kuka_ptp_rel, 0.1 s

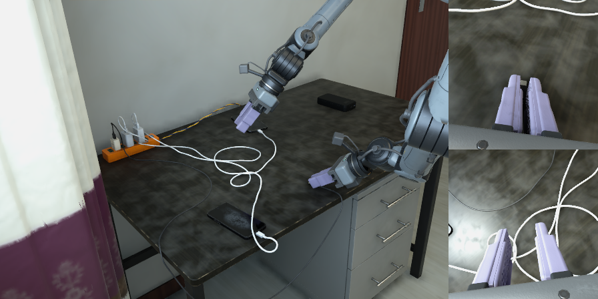R joints 21 61 -67 108 -5 -38 -107, 456 -263 897, 61 15 -77, 22 -97 -1, 30. L joints 10 -8 -110 51 55 -33 -135, 251 -173 768, 74 -36 -57, -43 -90 0, 10. Torso joints 572. Base. Camera 331 842 1380, 14 -88 -45, -99 -13 -7

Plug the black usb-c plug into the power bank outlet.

R: PTP_REL {A1 0.02, A2 -0.10, A3 -0.01, A4 -0.03, A5 0.01, A6 -0.05, A7 -0.01}
L: PTP_REL {A1 1.07, A2 3.05, A3 -0.90, A4 5.99, A5 1.60, A6 -1.35, A7 -2.68}
L: GRIP(0.0)
